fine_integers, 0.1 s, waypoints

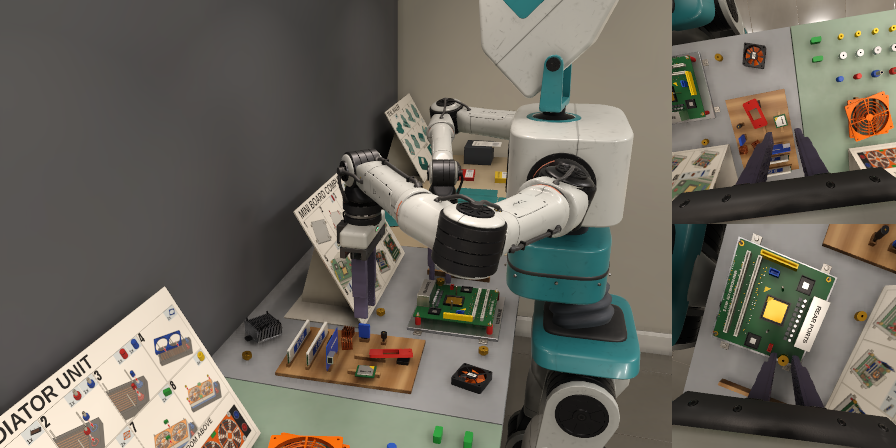R 295 -79 51, 0 0 -100, 98 21 0, 27. L 371 309 168, 0 0 -100, 0 100 0, 40. Base. Camera 82 1303 722, 30 -88 -36, -95 -31 -3
29530,-7938,5137,19731,24446,73,2678,37050,30942,16762,-38,-31414,-17,3959,0,0,0

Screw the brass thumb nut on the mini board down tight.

29558,-7957,5212,6485,30680,44,2677,37062,30926,16800,12,-31395,-64,3959,-17,0,0
